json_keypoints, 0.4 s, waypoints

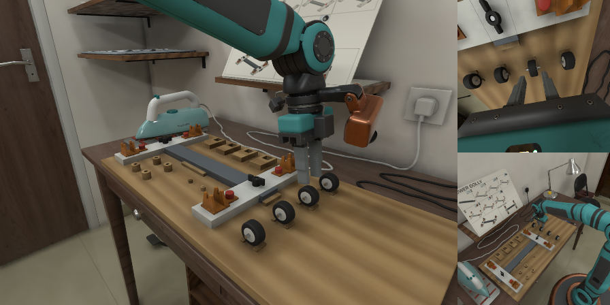R 617 53 848, 6 -16 -99, 93 37 0, 32. Camera 315 -322 1084, 32 87 -38, 94 -35 -2
{"arm": {"points": [609.1, 72.3, 966.0, 592.4, 43.6, 847.8, 640.9, 62.8, 847.8]}}

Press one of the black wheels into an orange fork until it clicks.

{"arm": {"points": [609.6, 70.3, 961.0, 592.5, 42.7, 842.5, 641.0, 62.0, 842.5]}}
